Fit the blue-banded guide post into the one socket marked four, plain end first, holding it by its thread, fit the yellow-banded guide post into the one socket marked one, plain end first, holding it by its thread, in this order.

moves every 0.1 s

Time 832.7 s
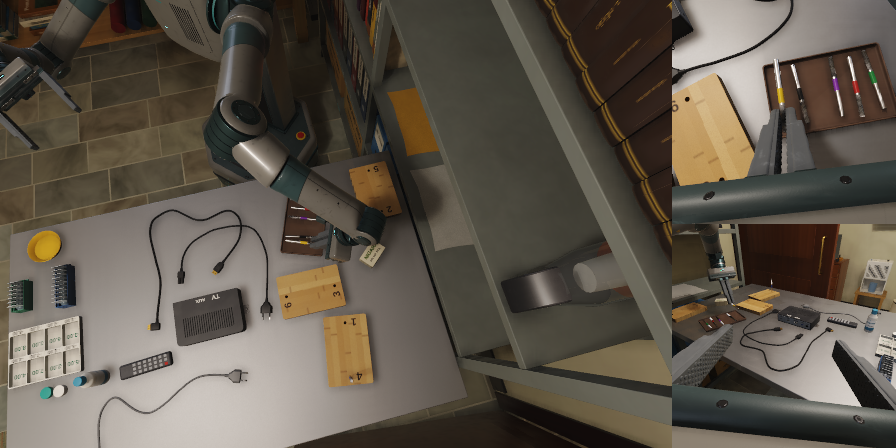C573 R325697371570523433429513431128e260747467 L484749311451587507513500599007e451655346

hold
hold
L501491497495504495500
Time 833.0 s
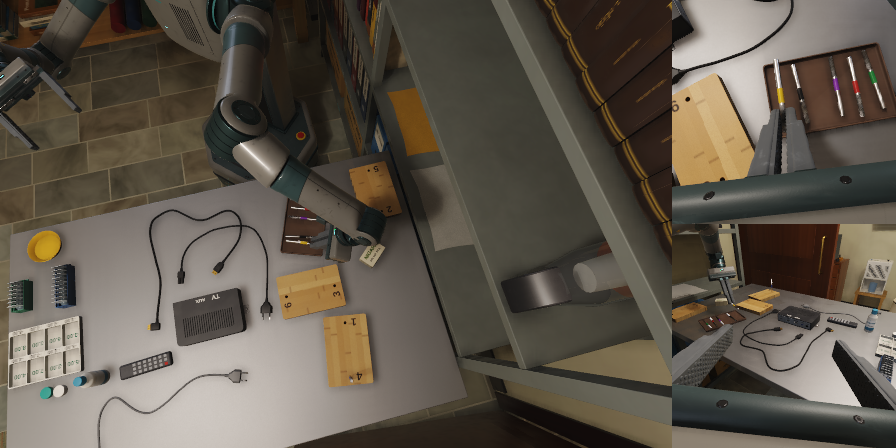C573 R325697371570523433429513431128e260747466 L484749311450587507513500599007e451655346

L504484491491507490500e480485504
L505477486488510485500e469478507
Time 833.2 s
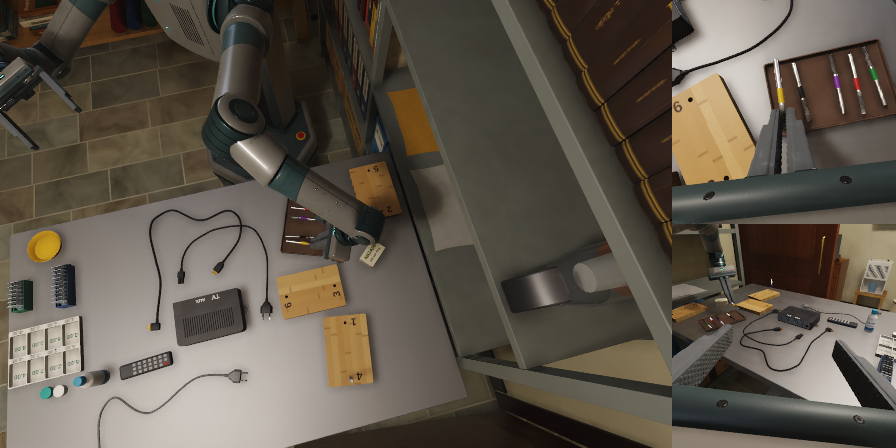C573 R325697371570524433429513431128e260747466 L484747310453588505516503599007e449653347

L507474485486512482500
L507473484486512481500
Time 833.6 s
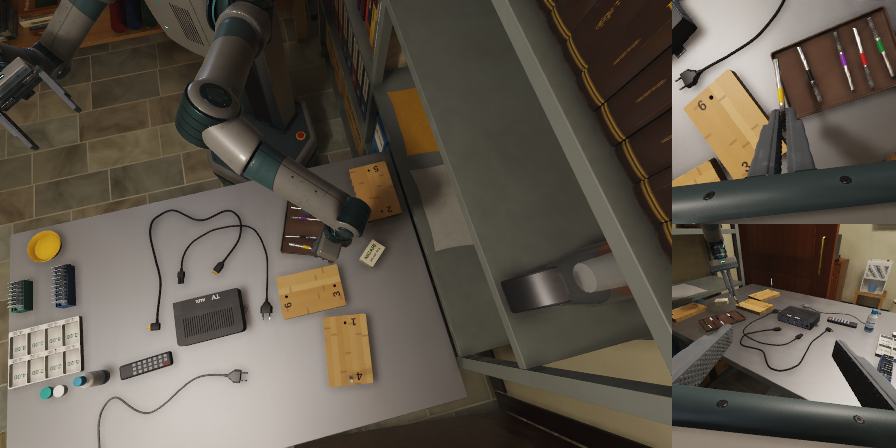C573 R325697371570523433429513431128e260747467 L486740305471596496529513595007e438646349

L508475482485512481500
L508476481485512481500
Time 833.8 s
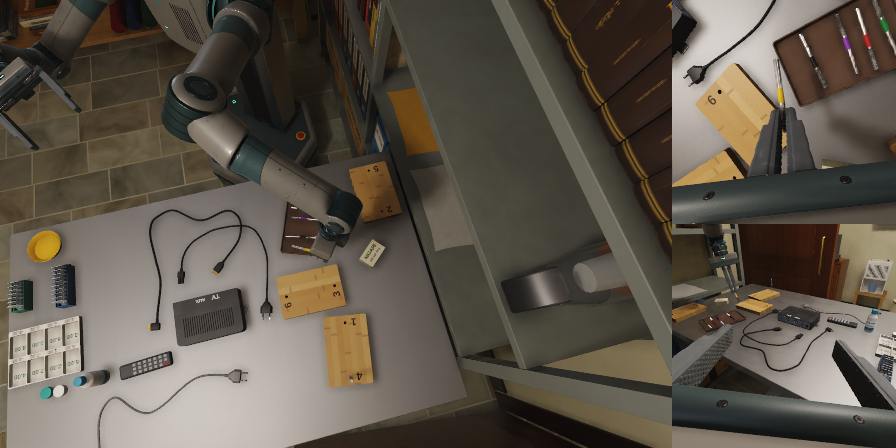C573 R325697371570523433429513431128e260747467 L488737302480597490537517591007e433643351

L509477480485513481500e469488510
L510478479485513482500
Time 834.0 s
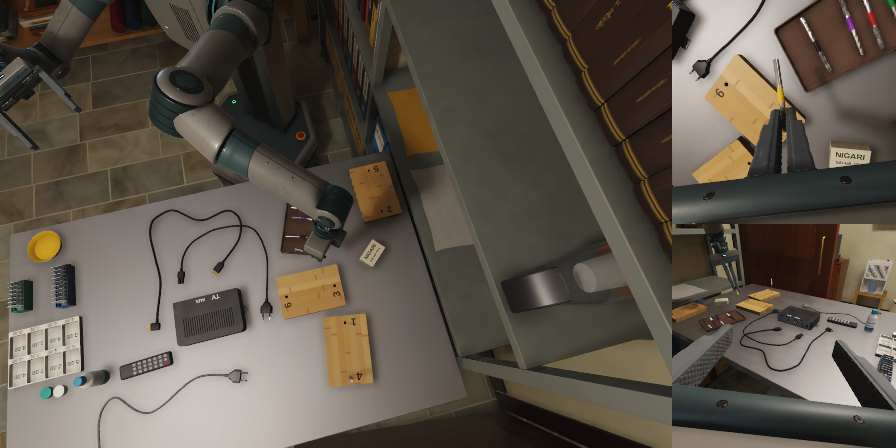C573 R325697371570523433429513431128e260747467 L489733299488598483544520587007e428642353

L511479478485512482500
L511481477485512482500
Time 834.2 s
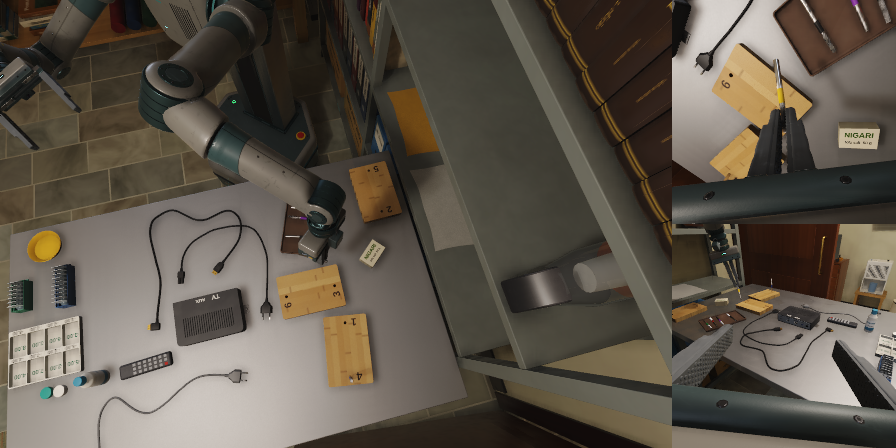C573 R325697371570523433429513431128e260747467 L490730296496597476552522582007e424640354

L511483475485512481500
L511486474485512481500
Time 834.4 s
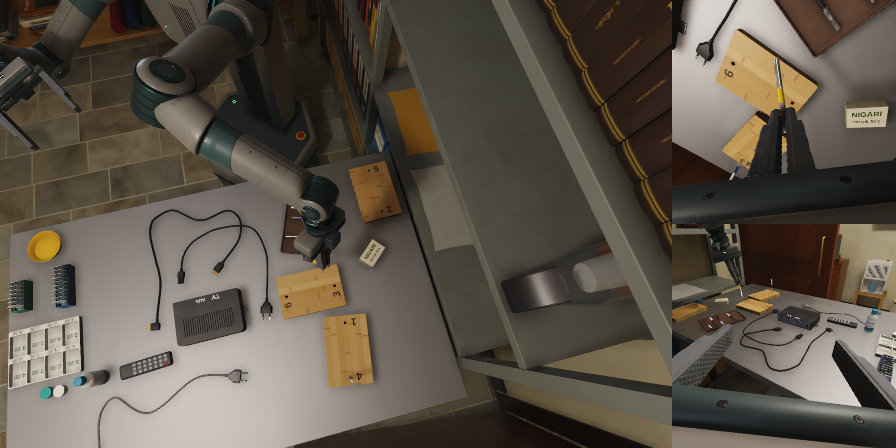C573 R325697371570523433429513431128e260747467 L492728293501596471558523578007e421639355

L512488472485512481500
L512492472485512481500e486504502
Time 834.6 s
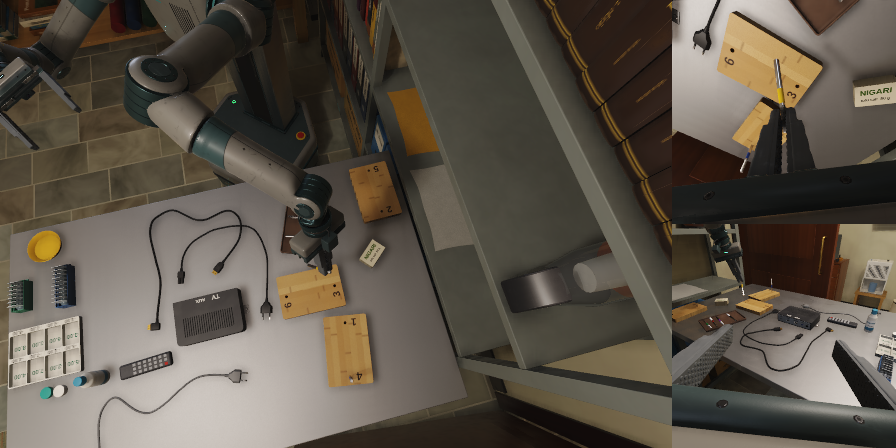C573 R325697371570523433429513431128e260747467 L493726288509592463565523573007e418639356

L513494471485512481500
L513498471485512482500
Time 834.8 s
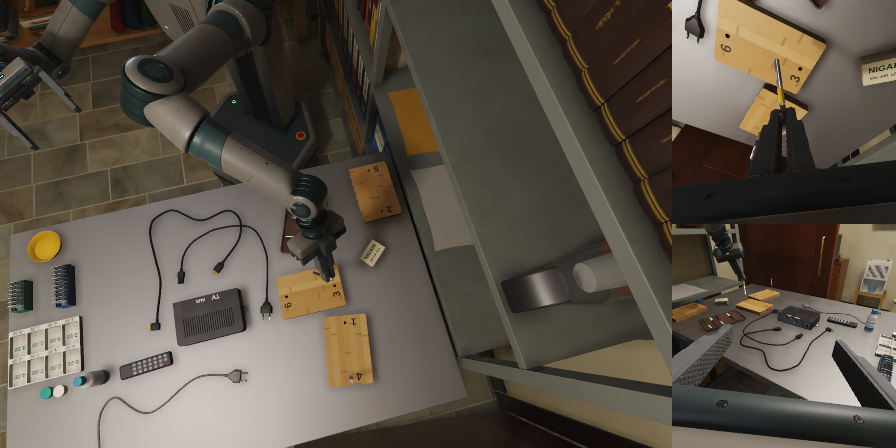C573 R325697371570523433429513431128e260747467 L496725283516587453573521565007e416640356

L513500471485512482500
L513503471485512482500
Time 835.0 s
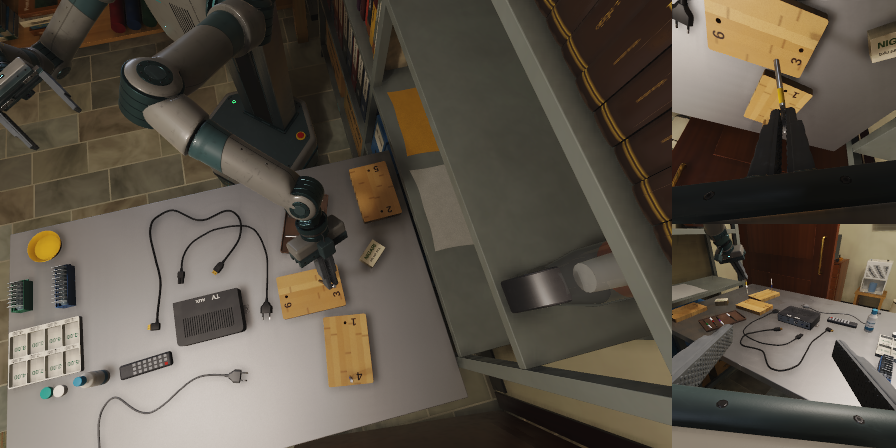C573 R325697371570523433429513431128e260747467 L497725278520581445579519558007e415641356

L514505471485512481500
L514507472485512481500
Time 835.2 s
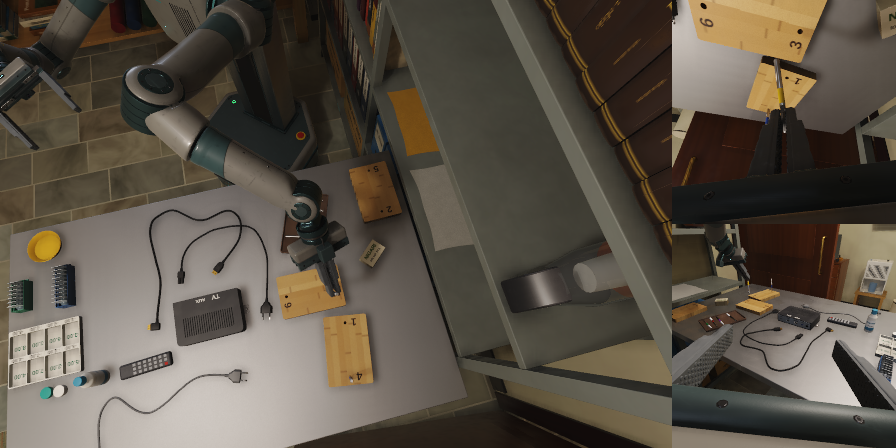C573 R325697371570523433429513431128e260747467 L499726273524575438584516552007e414645354

L514510472485512481500
L513512473484512481500e491563483
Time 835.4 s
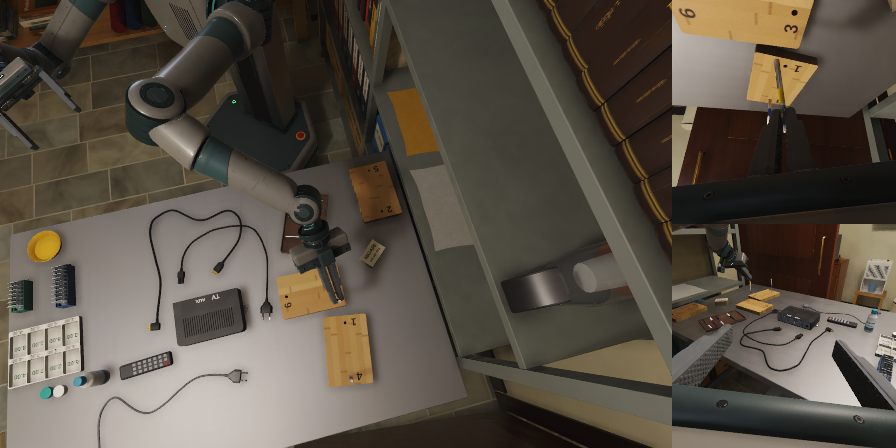C573 R325697371570523433429513431128e260747467 L501728269527568431589511545007e413652352

L513513473484511482500e493569484
L512514475487509485500e497563487
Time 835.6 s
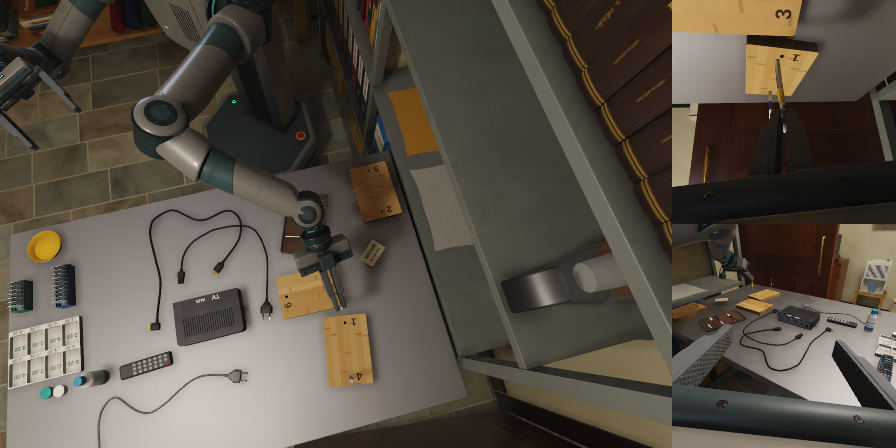C573 R325697371570523433429513431128e260747467 L503730265528559425592505539007e412662349

L511514478491507489500e504553489
L507511484e505535493
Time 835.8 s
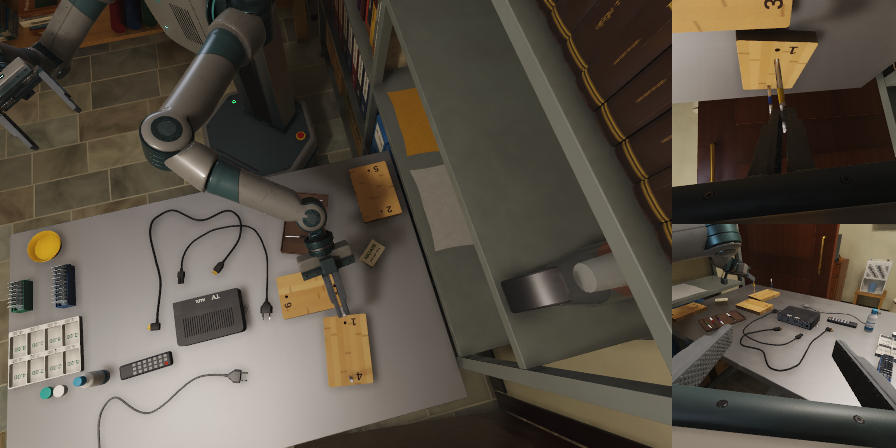C573 R325697371570524433429513431128e260747467 L505732261529553420594501535007e412671347

L504507491497502497500e504521496
Le502510498
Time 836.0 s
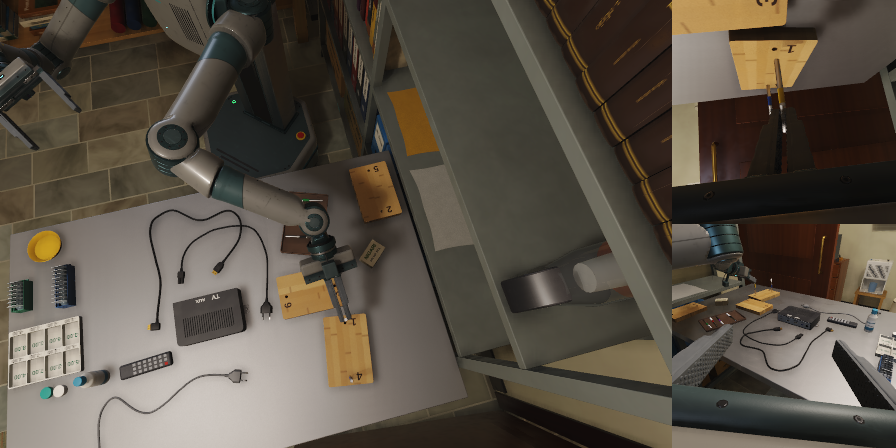C573 R325697371570524433429513431128e260747467 L506734259529551419594500533007e413675347

hold
hold
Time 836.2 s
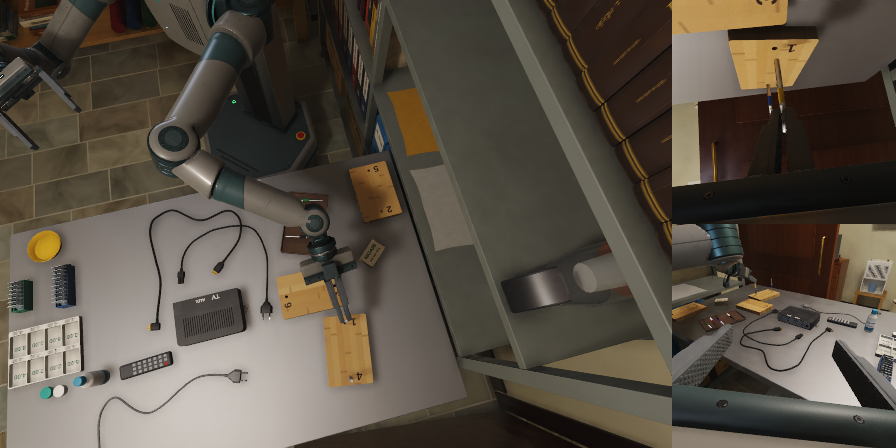C573 R325697371570523433429513431128e260747467 L506734258529550418594499533007e413675346

hold
hold
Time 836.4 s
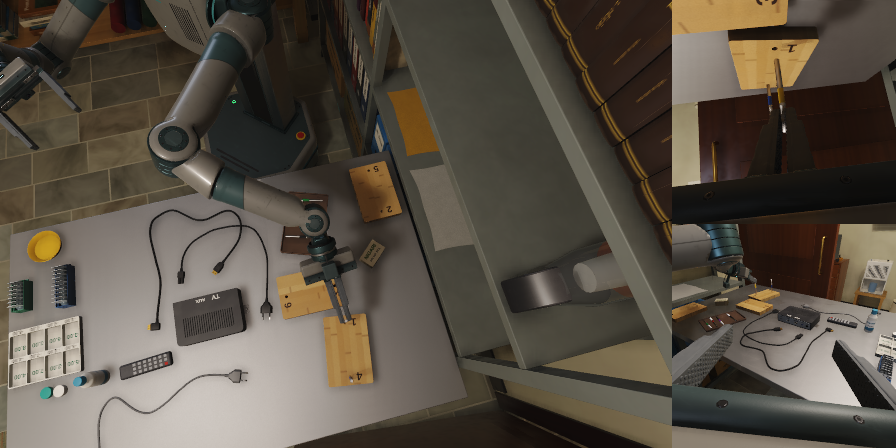C573 R325697371570523433429513431128e260747467 L506734258529550418594499533007e413675346

L501506500
L501512499
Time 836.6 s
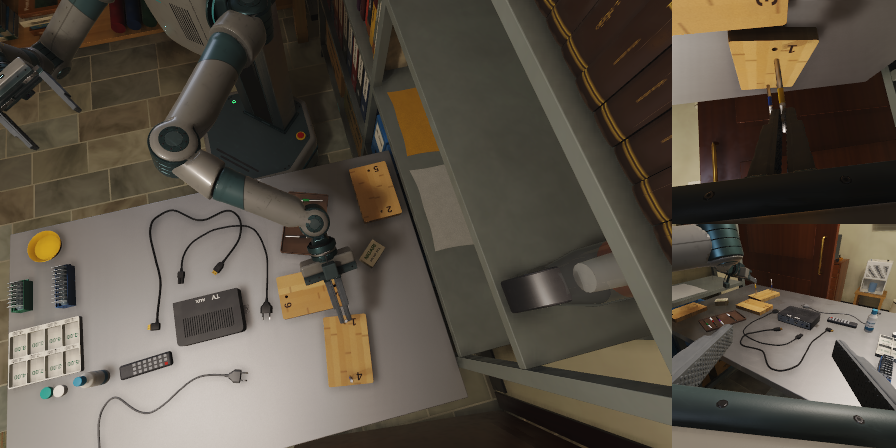C573 R325697371570523433429513431128e260747467 L506735258529550418594499533007e413676346

L501513499
hold
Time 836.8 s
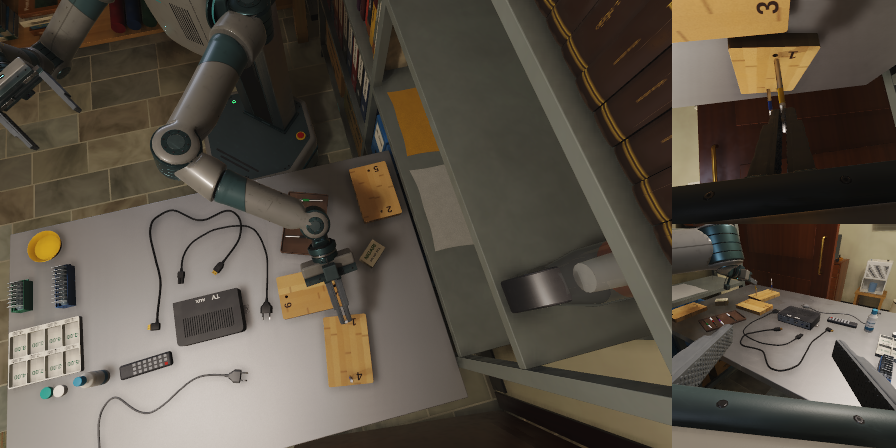C573 R325697371570523433429513431128e260747467 L506738258529550418594500533007e413678346

hold
hold
